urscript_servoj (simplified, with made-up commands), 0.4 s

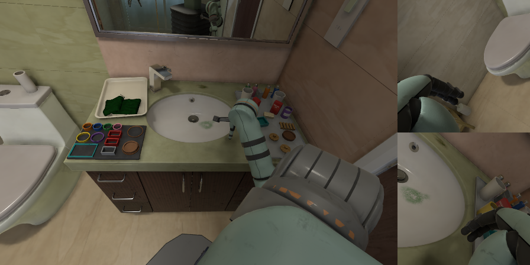R joints -3 19 35 125 41 -120 76, 305 -526 81, 1 1 -100, 43 -90 -1, 69, tips 13 -1 104, 18 80 105, 4 80 105. L joints 119 77 -146 135 -164 69 -67, 399 328 138, 0 0 -100, -87 -50 0, 81, tips 13 10 103, 18 -89 104, 3 -90 105. Torso joints 275. Base. Head -46 45. Camera 95 -59 601, 42 -51 -75, -72 -69 7
right: servoj([-0.0463, 0.3255, 0.6052, 2.1740, 0.7206, -2.0943, 1.3335])
right: rq_move(38)
right: set_thumb([0.013, -0.001, 0.104])
right: set_index([0.018, 0.080, 0.105])
right: set_middle([0.004, 0.080, 0.105])
left: servoj([2.0825, 1.3435, -2.5552, 2.3636, -2.8658, 1.2006, -1.1738])
left: rq_move(0)
left: set_thumb([0.013, 0.010, 0.103])
left: set_index([0.018, -0.089, 0.104])
left: set_middle([0.003, -0.090, 0.105])
set_torso([0.275])
set_base([0.000, 0.000, 0.0000])
set_head([-0.8062, 0.7837])

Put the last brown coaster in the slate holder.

right: servoj([-0.0830, 0.3823, 0.8147, 2.0554, 0.7104, -2.0879, 1.4022])
left: servoj([2.0860, 1.3446, -2.5559, 2.3647, -2.8637, 1.2014, -1.1759])
set_base([0.000, 0.000, 0.0003])
